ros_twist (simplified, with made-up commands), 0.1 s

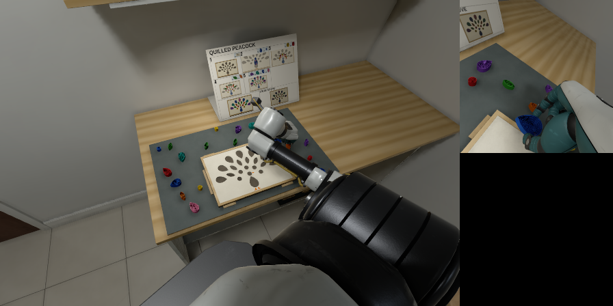R 339 -544 77, 17 -4 -98, -21 -98 1, 16, tips 15 24 124, 15 66 125, 6 44 69, -10 40 61, -22 39 56. Base. Head -40 52. Camera 55 -54 700, 45 -40 -80, -65 -76 1

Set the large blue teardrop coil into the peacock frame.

twist: {linear: {x: -0.085, y: 0.243, z: -0.001}, angular: {x: -0.04, y: 0.04, z: -0.17}}
gripper: {position: 0.001}
thumb: {thumb_x: 0.000, thumb_y: 0.000, thumb_z: 0.000}
index: {index_x: 0.000, index_y: 0.000, index_z: 0.000}
middle: {middle_x: 0.000, middle_y: 0.000, middle_z: 0.000}
ring: {ring_x: 0.001, ring_y: 0.009, ring_z: -0.007}
little: {little_x: 0.008, little_y: 0.010, little_z: -0.010}
cmd_vel: {linear: {x: 0.000, y: 0.000}, angular: {z: 0.00}}
head: {pan: 0.00, tilt: 0.00}
